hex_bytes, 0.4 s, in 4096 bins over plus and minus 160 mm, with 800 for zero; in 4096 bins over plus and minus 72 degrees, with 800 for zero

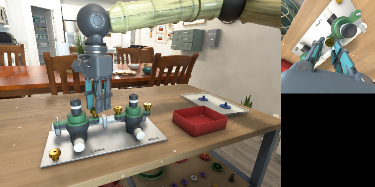R -123 184 453, 0 100 0, -78 0 63, 31. Camera 1105, 1 31 95, 100 -4 0

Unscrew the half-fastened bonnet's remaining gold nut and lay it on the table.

83D77880A801801CECB86
